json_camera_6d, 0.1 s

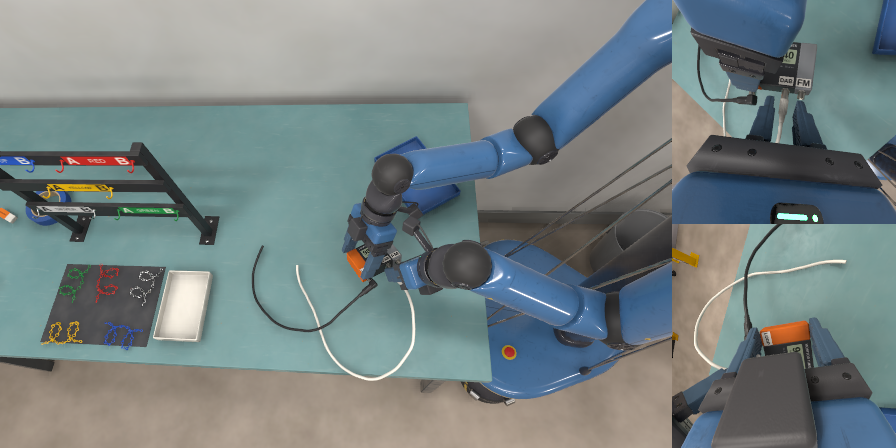R 48 76 929, -24 74 62, -48 -65 59, 69. L 130 98 901, -35 15 92, 87 -30 38, 28. Camera 1006, -9 -43 -90
{"right": {"position": [0.048, 0.076, 0.929], "rotation": [-0.842, 0.156, -0.516, -0.480, -0.652, 0.587], "gripper": 0.069}, "left": {"position": [0.130, 0.098, 0.901], "rotation": [-0.330, -0.944, 0.024, 0.875, -0.296, 0.384], "gripper": 0.028}}

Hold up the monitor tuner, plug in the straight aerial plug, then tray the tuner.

{"right": {"position": [0.048, 0.075, 0.928], "rotation": [-0.843, 0.155, -0.515, -0.479, -0.651, 0.589], "gripper": 0.059}, "left": {"position": [0.140, 0.095, 0.867], "rotation": [-0.329, -0.943, 0.044, 0.876, -0.288, 0.387], "gripper": 0.028}}
